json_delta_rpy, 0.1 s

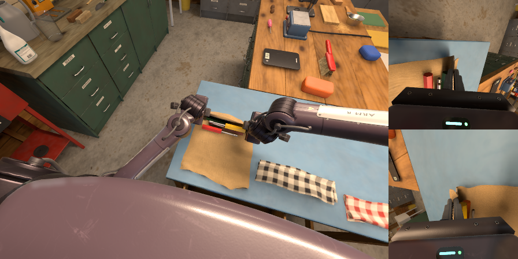R 530 -119 946, 58 -1 -81, -81 3 -58, 3. L 552 102 946, 58 -3 -81, 81 -3 58, 3. Base. Camera 121 18 1517, 50 14 -86, 27 -96 0

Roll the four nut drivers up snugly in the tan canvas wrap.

{"right": {"position": {"x": -1.9, "y": 0.0, "z": -0.4}, "rotation": {"roll": 0.0, "pitch": -0.7, "yaw": 0.0}, "grip": 0.05}, "left": {"position": {"x": -2.0, "y": 0.3, "z": -0.3}, "rotation": {"roll": 0.2, "pitch": -0.6, "yaw": 0.0}, "grip": 0.00}}
